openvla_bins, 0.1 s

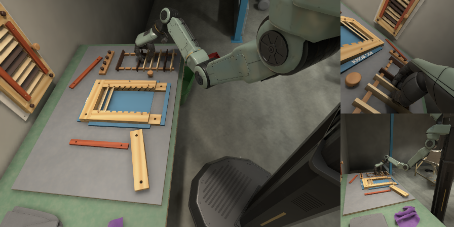R -132 -300 1096, -2 57 82, -99 -11 5, 13, tips 19 40 148, 31 72 150, 8 72 150, -13 48 79. Base. Camera 746, -10 -58 -81

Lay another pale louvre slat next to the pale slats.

128 128 128 128 128 128 30 128 128 128 128 128 128 128 128 128 128 128 128 128 128 128
